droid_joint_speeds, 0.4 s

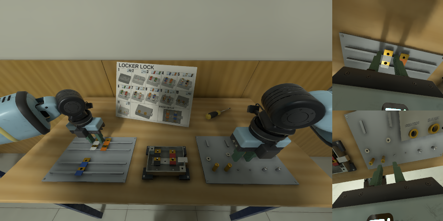R joints 135 59 -99 131 99 -89 71, 383 -241 103, 0 0 -100, 1 -100 0, 29. L joints 115 58 -91 105 87 -87 47, 501 311 25, 0 0 -100, -1 -100 0, 34. Torso joints 383. Base. Head 0 40. Camera 208 0 446, 77 0 -64, 0 -100 0

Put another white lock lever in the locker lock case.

[0.00, 0.00, 0.00, 0.00, 0.00, 0.00, 0.00, 0.74, 0.00, 0.00, 0.00, 0.00, 0.00, 0.00, 0.00, 0.84, 0.000, 0.000, 0.000, 0.000, 0.00, 0.00]
